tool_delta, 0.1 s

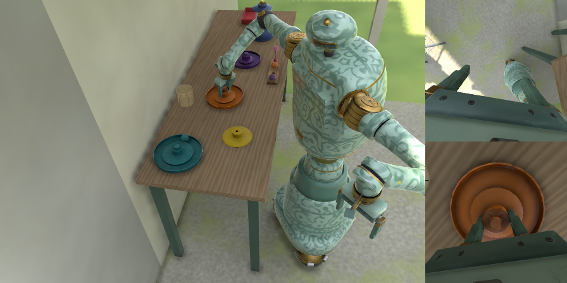R -52 1209 1565, -11 98 14, 75 -1 67, 50. L 328 927 556, 0 100 0, -56 0 83, 110. Base. Camera 1246, -7 71 70, 100 10 0

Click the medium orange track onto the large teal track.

R506497466502500490490 L500500500 B500500500
